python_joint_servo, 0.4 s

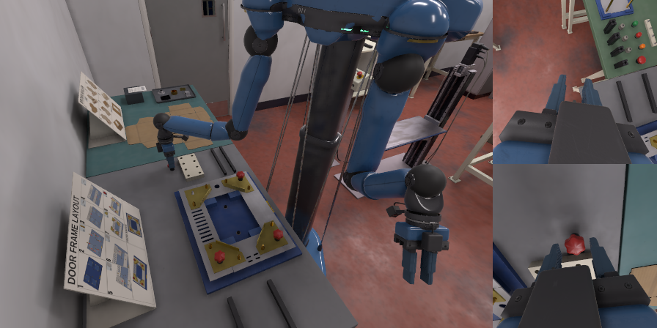R joints 60 7 92 0 -99 -29, 281 -560 49, 0 0 -100, -51 -86 0, 50. L joints 37 -3 141 1 -103 -1, 395 446 285, 48 33 -81, 57 -82 0, 30. Torso joints 804. Base. Camera 874 281 861, -64 -43 -64, -58 81 3
right.servo_j([1.044, 0.117, 1.604, 0.001, -1.722, -0.509])
right.gripper.move(0.050)
left.servo_j([0.643, -0.044, 2.458, 0.021, -1.791, -0.023])
left.gripper.move(0.030)
torso.move(0.804)
base.move(0.000, 0.000, 0.000)

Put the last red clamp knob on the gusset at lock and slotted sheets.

right.servo_j([1.045, 0.114, 1.539, 0.001, -1.652, -0.516])
